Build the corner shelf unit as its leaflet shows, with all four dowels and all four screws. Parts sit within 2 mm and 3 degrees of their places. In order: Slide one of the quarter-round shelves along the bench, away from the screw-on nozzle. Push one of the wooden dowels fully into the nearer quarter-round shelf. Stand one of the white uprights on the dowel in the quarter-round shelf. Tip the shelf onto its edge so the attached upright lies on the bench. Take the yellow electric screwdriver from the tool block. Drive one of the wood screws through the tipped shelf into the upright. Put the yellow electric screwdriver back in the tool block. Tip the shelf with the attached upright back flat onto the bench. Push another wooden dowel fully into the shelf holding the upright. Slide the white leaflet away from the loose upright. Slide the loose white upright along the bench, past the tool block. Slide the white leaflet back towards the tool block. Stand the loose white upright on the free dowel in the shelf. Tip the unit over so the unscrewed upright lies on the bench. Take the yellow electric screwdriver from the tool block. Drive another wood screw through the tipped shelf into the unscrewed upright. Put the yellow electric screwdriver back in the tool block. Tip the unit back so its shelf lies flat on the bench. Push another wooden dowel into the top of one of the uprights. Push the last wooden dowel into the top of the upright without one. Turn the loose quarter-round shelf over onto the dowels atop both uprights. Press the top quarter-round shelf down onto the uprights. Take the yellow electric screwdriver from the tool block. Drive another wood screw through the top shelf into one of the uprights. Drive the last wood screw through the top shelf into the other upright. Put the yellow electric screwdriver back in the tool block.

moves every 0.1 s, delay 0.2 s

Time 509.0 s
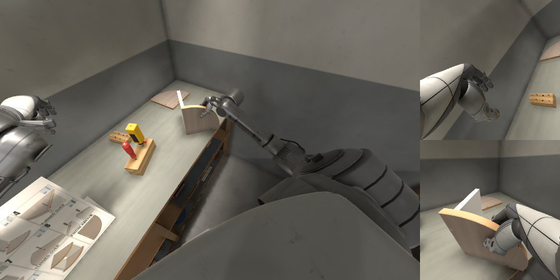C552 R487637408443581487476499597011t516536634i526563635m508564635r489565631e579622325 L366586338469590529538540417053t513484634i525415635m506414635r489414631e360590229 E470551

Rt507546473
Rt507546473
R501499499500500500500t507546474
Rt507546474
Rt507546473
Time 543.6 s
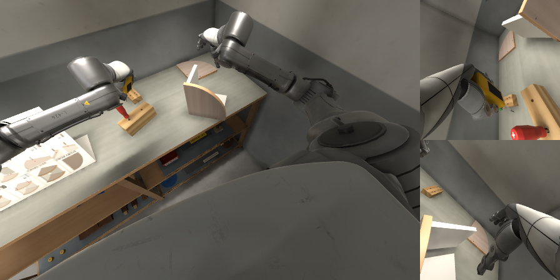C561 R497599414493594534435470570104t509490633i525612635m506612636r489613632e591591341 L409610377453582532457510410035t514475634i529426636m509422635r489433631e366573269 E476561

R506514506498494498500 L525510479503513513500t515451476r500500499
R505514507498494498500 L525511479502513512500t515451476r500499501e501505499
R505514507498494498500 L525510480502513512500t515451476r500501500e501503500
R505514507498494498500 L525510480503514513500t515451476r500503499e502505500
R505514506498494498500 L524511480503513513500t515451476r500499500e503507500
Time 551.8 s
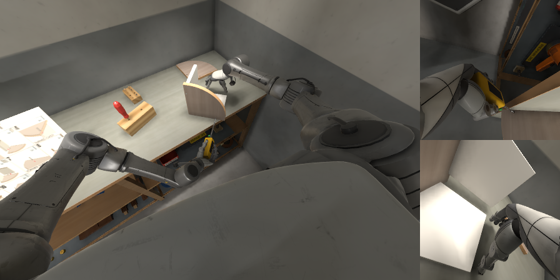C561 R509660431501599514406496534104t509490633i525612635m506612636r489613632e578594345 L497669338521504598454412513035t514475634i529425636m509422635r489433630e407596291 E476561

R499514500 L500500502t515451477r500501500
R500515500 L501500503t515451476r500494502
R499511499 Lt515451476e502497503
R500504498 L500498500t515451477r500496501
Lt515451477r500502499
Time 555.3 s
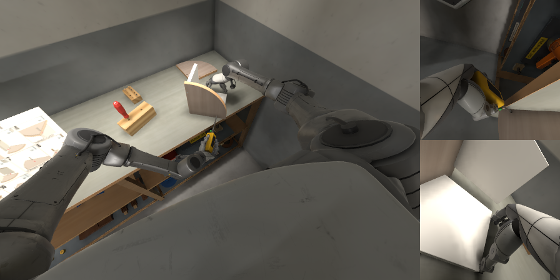C561 R509667433501599515405496531104t509492633i524612635m506612636r489613632e574595345 L499670346522504598453413514035t515474633i527423636m507422635r489432631e410595293 E476561

Ri502501500 L501497509t506453478r500499500
L501497510t506453478r500500501
Lt506453478
L501497509t506453478r500499500
Ri501499500 L501497509t506453478r500496501
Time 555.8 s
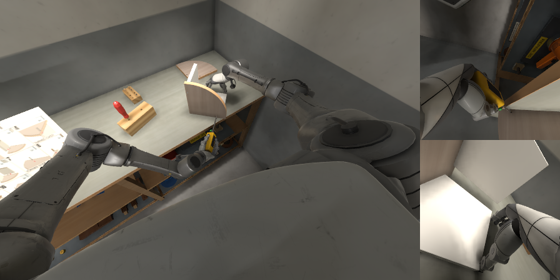C561 R510667433501599515405496531104t509493633i525614634m506612636r489613632e574595345 L499670347522504598453413514035t515474633i527423636m507422635r489434631e410595293 E476561

L501497510t506453478
Lt506453478r500501500
Ri501499500 Lt506453478r500503499
L502497510t506453478
Lt506453478r500499500
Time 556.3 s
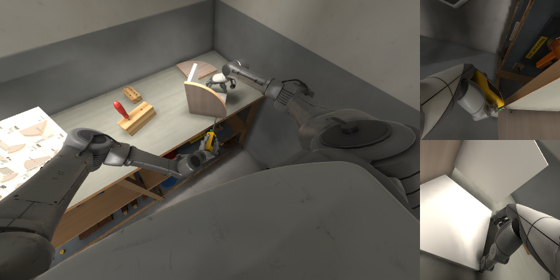C561 R510667433501599515405496531103t509493633i525613634m506612636r489613632e574595345 L499670347522504598453413514035t515474633i527423636m507422635r489432631e410595293 E476561

Ri501497501 L501497510t506453478
Ri501496501 L501497510t506453478r500499500
Ri501494502 Lt506453478r500502499
Ri501493502 Lt506453478
Ri501493502 L501497510t506453478r500503499
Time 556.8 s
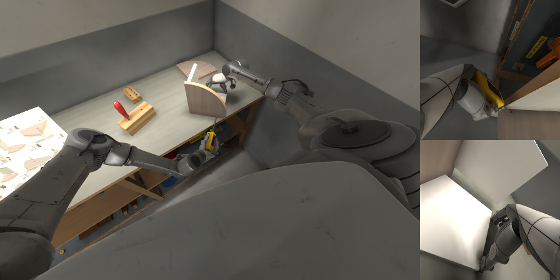C561 R510667433501599515405496531102t509493633i525611635m506612636r489613632e574595345 L500670348522504598453413514035t515474633i527423636m507422635r489433631e411595293 E476561

Ri501493502 Lt506453478
Ri501493502 L501497510t506453478r500501500
Ri501493502 Lt506453478r500499501
L501497510t506453478r500498501
Ri501495501 L501497510t506453478r500497501
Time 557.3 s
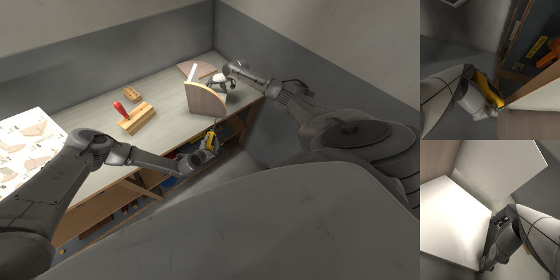C561 R509667433501599515405496531101t509492633i524606636m506612636r489613632e574595345 L500670348522504598453413514035t515474633i527423636m507422635r489435630e411595293 E476561

L501497510t506453478r500496501
Ri501497500 L501497510t506453478r500498500
Ri501498500 L501497510t506453478r500502499
L501497511t506453478r500505499
Lt506453478r500505499
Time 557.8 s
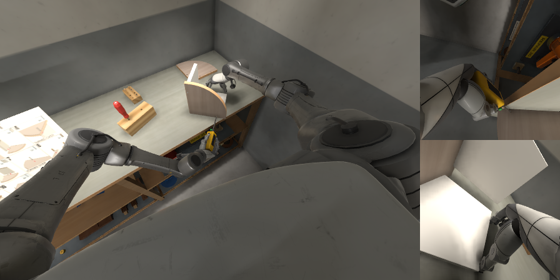C561 R509667433501599515405496531100t509492633i524604637m506612636r489613632e574595345 L500670348522504598453413514035t515474633i527423636m507422635r489432631e411595294 E476561

Ri502498501 Lt506453478r500501500
Lt506453478r500495501
Ri502497501 Lt506453478
L501497510t506453478
Ri502497500 Lt506453478r500504499
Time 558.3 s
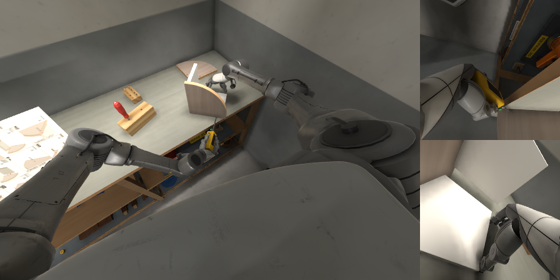C561 R509667433501599515405496531100t509493633i524605637m506612636r489613632e574595345 L500670349522504598453413514035t515474633i526423636m507422635r488433631e411595293 E476561

Ri502498500 L501497510t506453478r500506498
Ri502499500 Lt506453478
L501497510t506453478r500498501
Ri502498501 Lt506453478
L501497510t506453478r500496501
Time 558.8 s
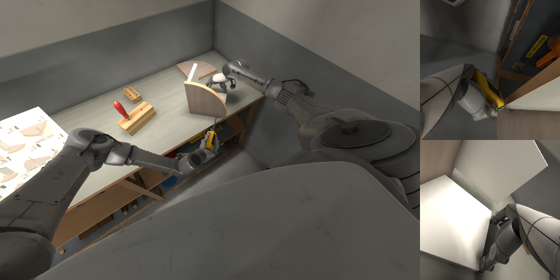C561 R510667433501599515405496531100t509493633i524605636m506612636r489613632e574595345 L500670349521504598453413514035t515474633i526423636m507422635r488436629e411595294 E476561

Ri502497501 Lt506453478
Lt506453478r501500500
L501497510t506453478r500504499
Ri502498500 Lt506453478
Lt506453478r500501500
